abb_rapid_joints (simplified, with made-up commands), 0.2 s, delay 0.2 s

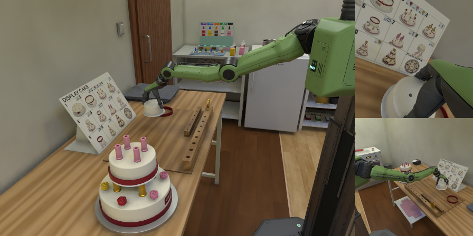R joints 55 23 35 -58 23, 703 -453 131, 0 1 -100, 79 -62 0, 96, tips 15 -10 124, 21 104 125, 3 100 126, -12 98 122. Torso joints 753. Base. Camera 667 836 676, -6 -90 -44, -100 8 -3
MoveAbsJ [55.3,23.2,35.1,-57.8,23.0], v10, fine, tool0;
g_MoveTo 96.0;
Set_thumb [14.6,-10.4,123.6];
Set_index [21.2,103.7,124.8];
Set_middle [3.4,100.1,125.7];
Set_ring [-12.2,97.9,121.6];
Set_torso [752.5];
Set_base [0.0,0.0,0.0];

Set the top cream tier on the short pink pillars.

MoveAbsJ [55.4,23.2,34.5,-57.2,23.0], v150, fine, tool0;
g_MoveTo 82.4;
Set_thumb [16.7,37.4,125.1];
Set_index [20.1,78.7,128.5];
Set_middle [3.9,85.3,125.5];
Set_ring [-12.2,97.6,121.7];
Set_torso [792.6];
Set_base [-0.1,0.0,0.0];
